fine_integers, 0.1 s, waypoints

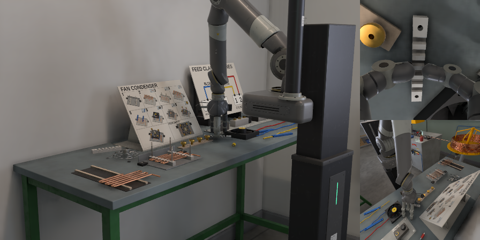R 482 -71 18, 5 -6 -100, 63 -78 7, 8, tips 0 -19 158, 30 98 175, 0 13 161, -30 97 175. Base. Camera -866 1416 466, 72 -67 -18, -68 -73 0
48243,-7109,1849,28963,10228,384,824,0,-1898,15828,3034,9783,17538,0,1256,16067,-3034,9711,17517,0,0,0

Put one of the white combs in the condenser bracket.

48201,-7020,5599,28986,10327,345,0,0,-1278,15458,3034,9672,17593,0,173,15525,-3034,9411,17617,41,0,6
